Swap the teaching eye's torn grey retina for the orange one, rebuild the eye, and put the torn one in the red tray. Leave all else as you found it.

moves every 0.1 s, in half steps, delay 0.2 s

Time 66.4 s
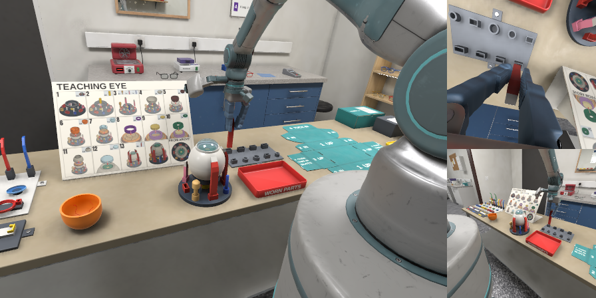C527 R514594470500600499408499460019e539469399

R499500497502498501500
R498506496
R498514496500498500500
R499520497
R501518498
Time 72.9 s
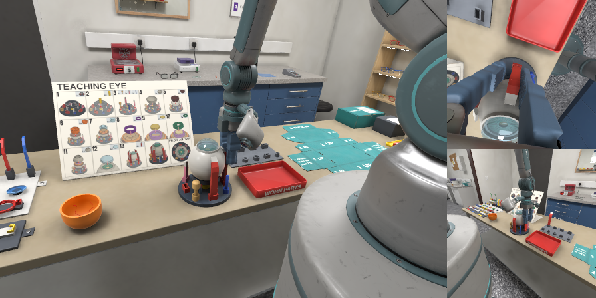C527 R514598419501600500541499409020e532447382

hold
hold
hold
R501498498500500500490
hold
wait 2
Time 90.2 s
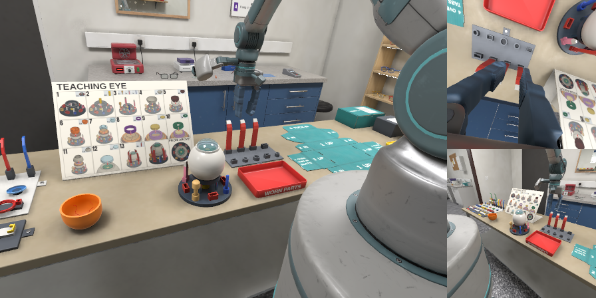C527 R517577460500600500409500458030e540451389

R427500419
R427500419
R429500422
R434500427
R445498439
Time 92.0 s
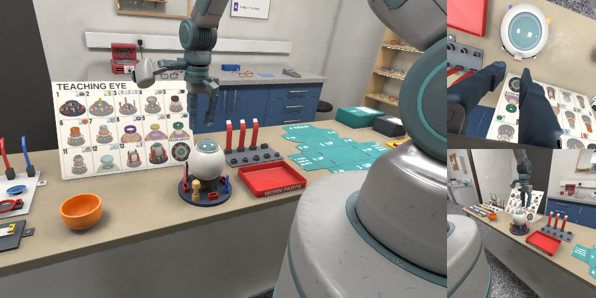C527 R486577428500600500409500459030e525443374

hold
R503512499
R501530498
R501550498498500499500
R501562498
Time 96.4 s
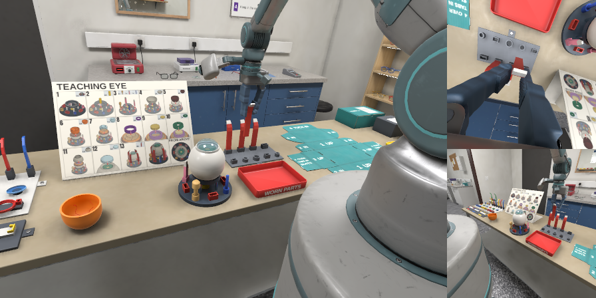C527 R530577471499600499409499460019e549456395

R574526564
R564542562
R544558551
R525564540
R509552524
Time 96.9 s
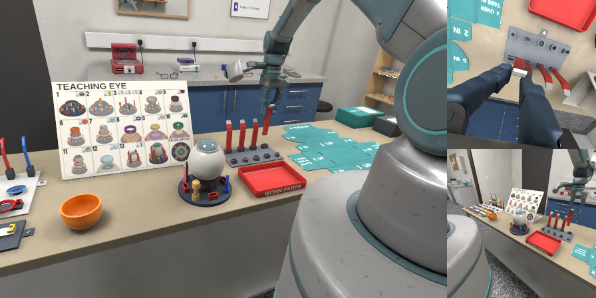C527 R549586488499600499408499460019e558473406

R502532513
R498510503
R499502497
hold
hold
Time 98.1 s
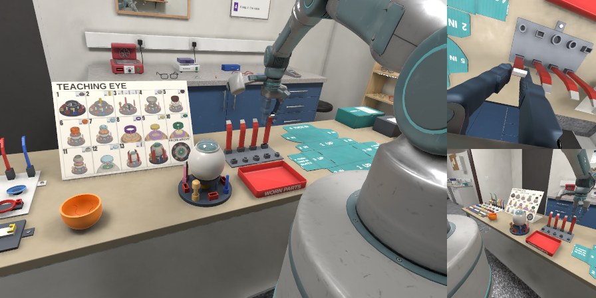C527 R550594492500600499408499460019e559482409

hold
R499500497
R497506498
R497512498
R499518497
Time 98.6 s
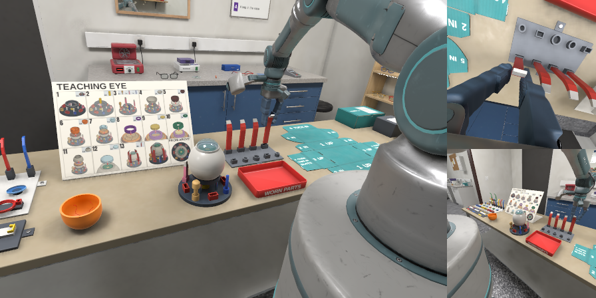C527 R550595492499600499409499460019e559483409

R499518497500500500500
R499514497
R499508497
R500504496500500500511
hold
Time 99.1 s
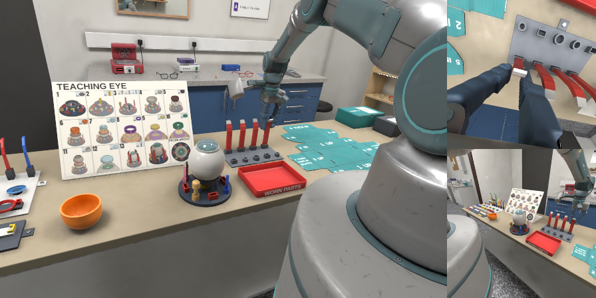C527 R549600492499600499408499460019e558486410

hold
hold
hold
hold
R496482495
R494464494
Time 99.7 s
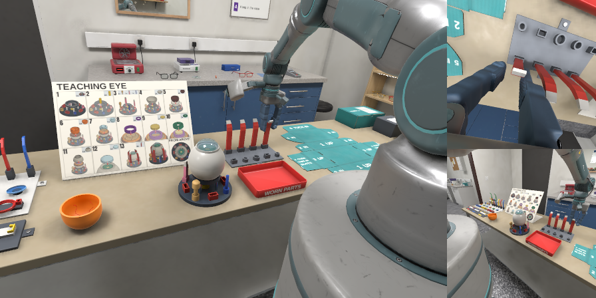C527 R549600492499600499408499460030e558487410

R494438494
R499422495
R500428496
R497446494
R482468483
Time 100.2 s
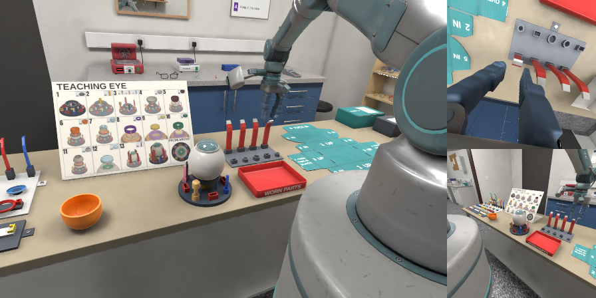C527 R549586492499600499408499460030e558477407

R466478467499500502512
R447482444498500503500
R436480426498500503523
R432480417498500503500
R432482414498500503511
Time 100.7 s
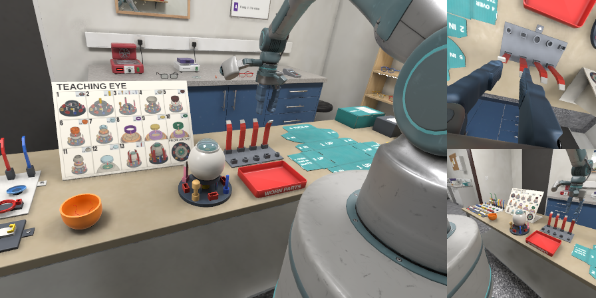C527 R539580481498600498408497460053e554465401

R433484413497500505500
R434486411497500505512
R436486410497500505500
R437486408497500505500
R437488408497500505500
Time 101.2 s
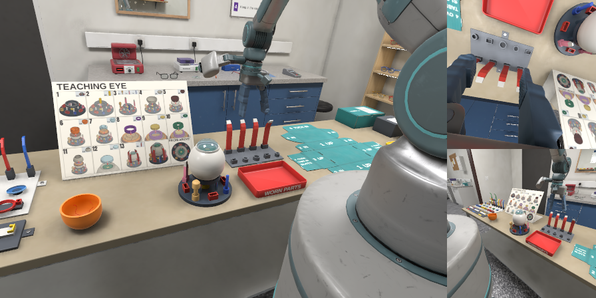C527 R521576459494600497409493460076e545450390

R437488408
R439490409497500505500
R440490408
R443492407497500505500
R443494407497498505500
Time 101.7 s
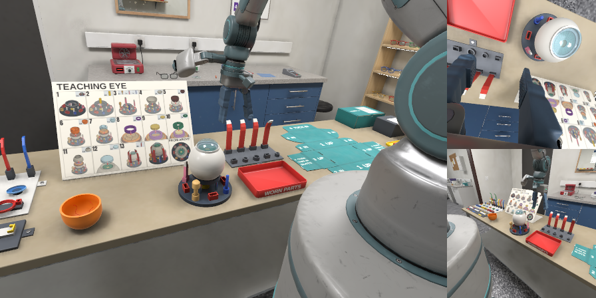C527 R504574435490599496409490460076e538439377

R445496408497500505500
R447498412497500505500
R457502427495500504500
R470504448
R488508477
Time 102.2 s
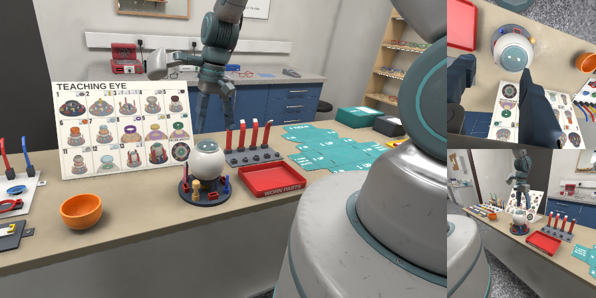C527 R489573412487599494409486460076e531434367

R499508497499500502500
hold
R504500500
hold
hold
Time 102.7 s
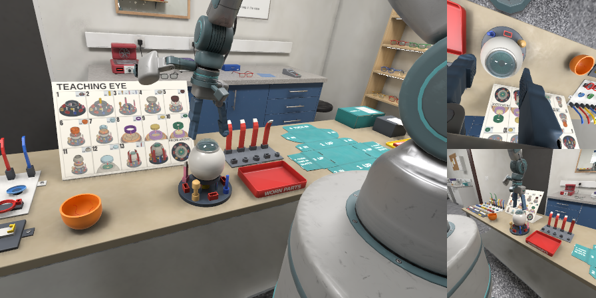C527 R487575410486599493409485460076e529434367

hold
hold
R502498501
R503498502
hold
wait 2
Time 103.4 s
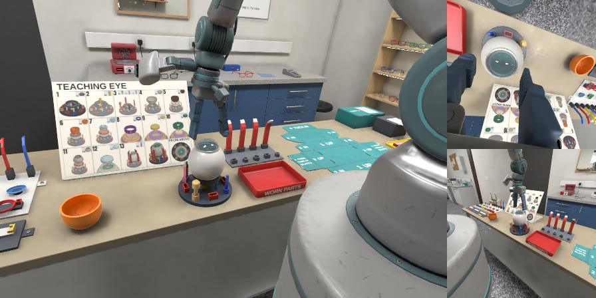C527 R488575410486599493410485460076e530435367

R504514498501500503500
R505530499
R507536500
R504530500
R505520499
R505510499
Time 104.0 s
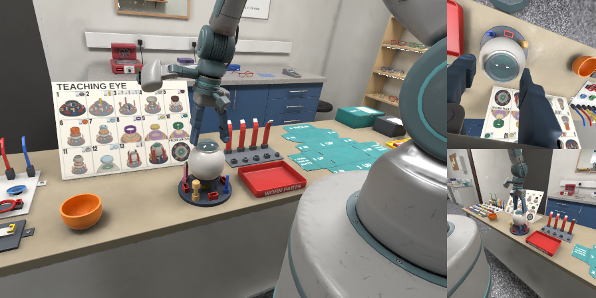C527 R488582410485599493410484460076e528438371

hold
hold
R501498498500500500482
hold
hold
hold
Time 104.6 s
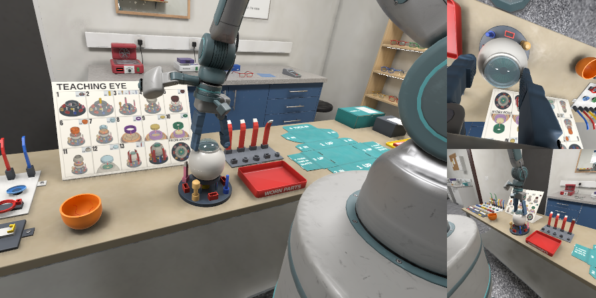C527 R489584410485599493410484460076e528439372

hold
hold
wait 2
R503482499
R501464498
R499442497
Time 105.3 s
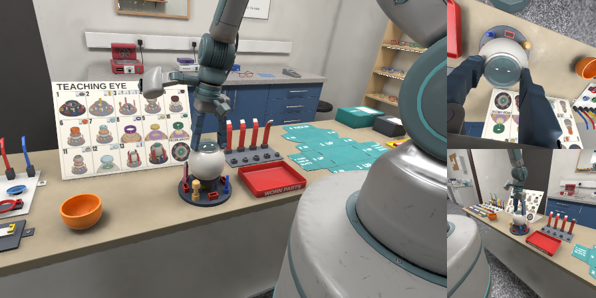C527 R489583410485599493410484460066e528439371

R494430494
R475432488
R452446479
R428470468
R415496460
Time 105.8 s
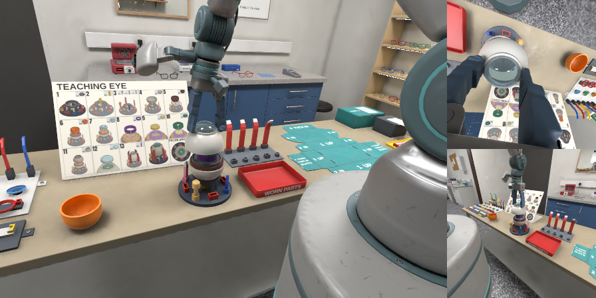C527 R483568408485599493410484460066e530431362

R411524458
R417546459
R431564463
R444578465
R459590472
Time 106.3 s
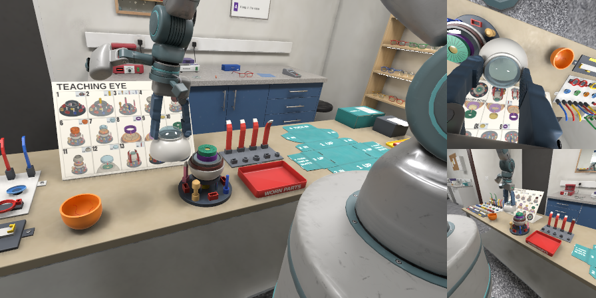C527 R459578397486599493410485460066e515439360

R469594478
R481592485
R490584490
R497560494
R501536498
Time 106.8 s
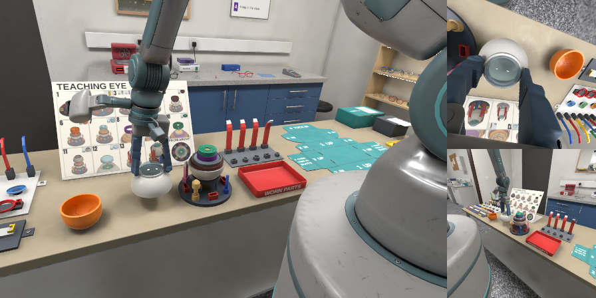C527 R452601393486599493410484460066e502455365

R503514499500498500500
hold
hold
hold
R503504499502502501500
R503512499
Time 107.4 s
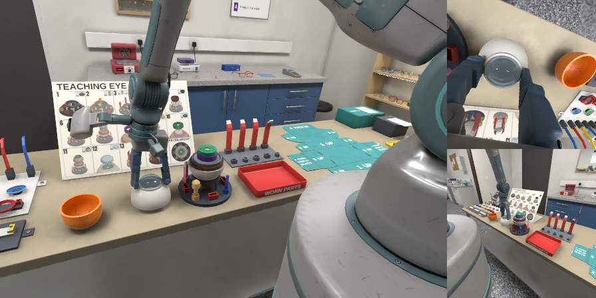C527 R452606392486599493410484459066e500459366

R503512499
R503508499500500500510
hold
hold
R501500498499500502500
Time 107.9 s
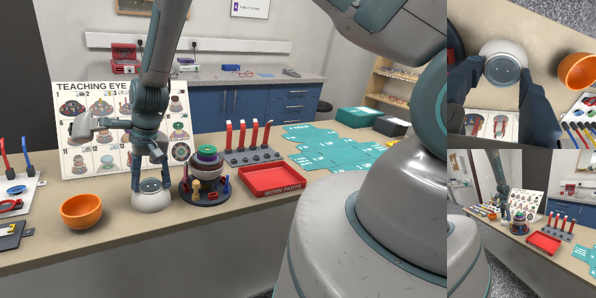C527 R452609393486599494410484460077e499461367

hold
R503496499500500500491
hold
hold
hold
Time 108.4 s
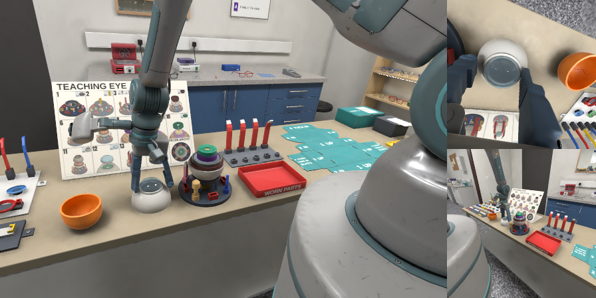C527 R452609392485599493410484460068e499461367

hold
R503484499499500502508
R503466499
R507440500500500500500
R512420503501500498500
R528412512502500497500
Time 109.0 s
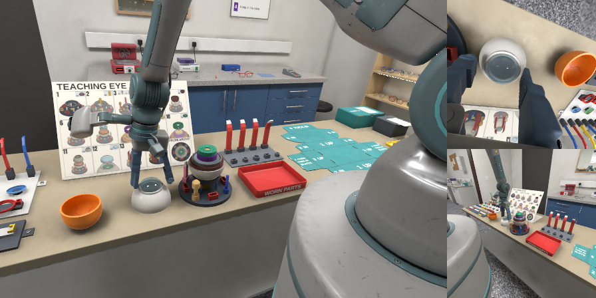C527 R452602393485599493410483460076e501456366

R548418521501500494493
R569434533501500494500
R584450539
R591468543500500496500
R593480542501500494500
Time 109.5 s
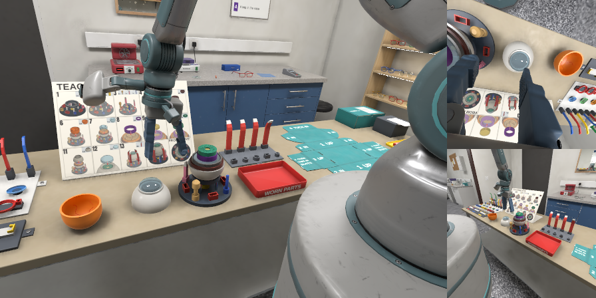C527 R466583399488599495409487460069e514442363

R590492540502500492500
R584500539
R565504531502500497500
R545504519502500497500
R518502506
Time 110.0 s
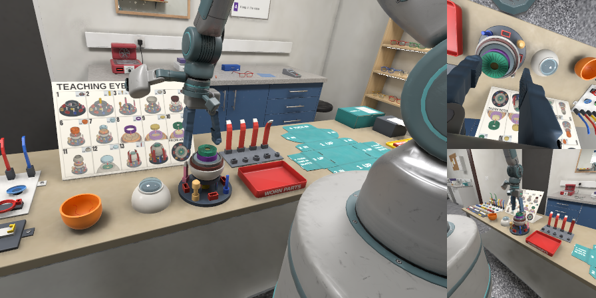C527 R487582410492600496409491460069e526438369

R501500498
R496500495
R499498497
hold
hold
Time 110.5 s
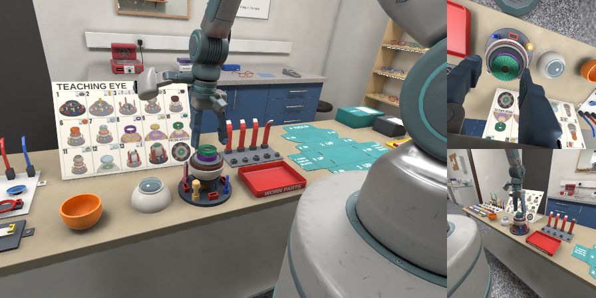C527 R489582410493600496409492460069e526438369

R501516498501500498500
R500534500
R502538501
R504532500
R505520499
R505508499
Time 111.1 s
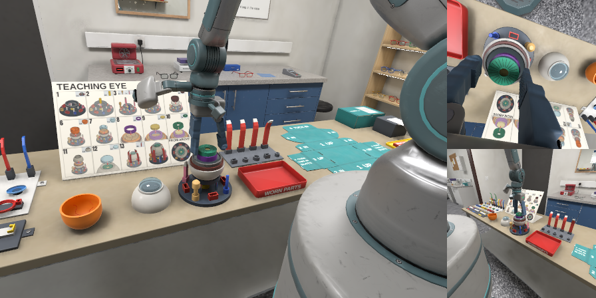C527 R489589411494600496409493460069e523443373

R504500500
hold
hold
R501498498500500500491
hold
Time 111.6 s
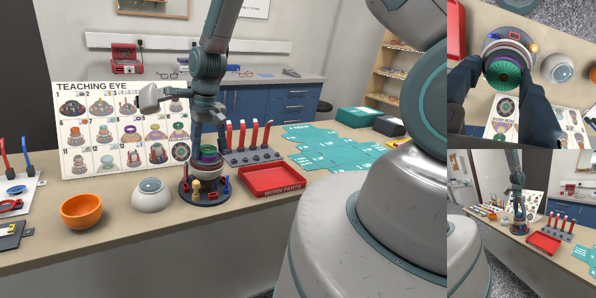C527 R490591411494600496409493460069e523444374

hold
hold
R503498499500500500491
hold
hold
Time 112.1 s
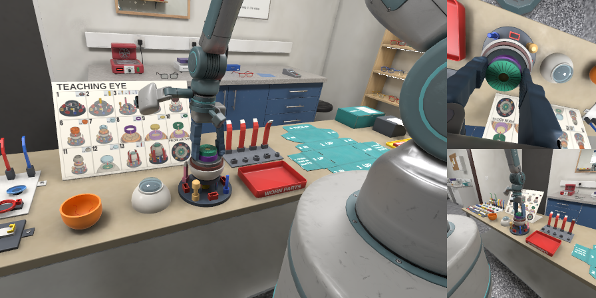C527 R490591411494600496409493460058e523444374

hold
R501498498502500501491
hold
hold
R504484498
